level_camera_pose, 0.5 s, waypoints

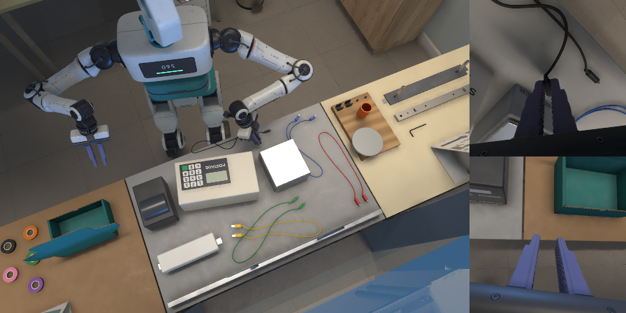R -557 1248 429, -5 90 -43, -95 -18 -26, 24. L 83 1402 583, 33 94 -11, 29 1 96, 11. Base. Camera 1458, -1 94 34, 100 1 0
R361812357495590457405482474024 L521850396533594489529501596011 B500500500

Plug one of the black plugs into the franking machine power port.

L479846386516594471577506563000
